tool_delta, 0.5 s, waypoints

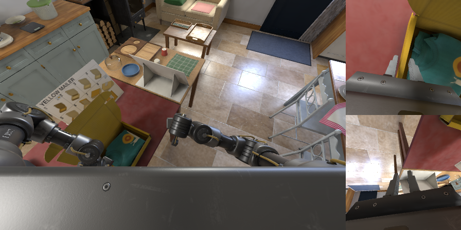R 28 608 311, 0 85 53, -100 0 0, 23. L -365 763 93, -23 97 11, 42 0 91, 30. Base. Head 0 60. Camera 823, 0 87 50, 100 0 0

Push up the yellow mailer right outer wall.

R500500500500500500500 L506503472499501501500 B501500500 E505499
